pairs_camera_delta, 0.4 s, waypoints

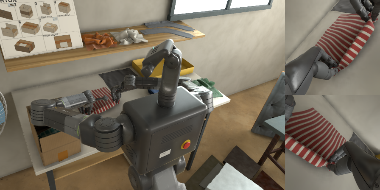R -175 35 1555, -10 79 60, -69 -49 53, 0, tips 14 35 125, 21 49 125, 4 49 126, -13 47 122, -28 49 110. L -328 109 1455, -11 79 60, 30 60 -74, 0, tips 17 -36 125, 23 -50 126, 4 -50 126, -13 -47 121, -28 -49 109. Base. Camera 1805, 10 -80 -60

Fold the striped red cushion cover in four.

R: position x=+3 y=+3 z=-5 thumb thumb_x=+2 thumb_y=+21 thumb_z=-7 index index_x=-1 index_y=-11 index_z=-5 middle middle_x=+0 middle_y=-5 middle_z=-3 ring ring_x=+0 ring_y=+0 ring_z=+0 little little_x=+0 little_y=+0 little_z=+0 | L: position x=-1 y=+0 z=-5 rotation rx=-0.2 ry=-0.1 rz=-0.1 thumb thumb_x=+1 thumb_y=-19 thumb_z=-7 index index_x=-3 index_y=+12 index_z=-5 middle middle_x=+0 middle_y=+6 middle_z=-3 ring ring_x=+0 ring_y=+0 ring_z=+0 little little_x=+0 little_y=-1 little_z=+0 | base forward=+0 left=+0 turn_left=+0.0
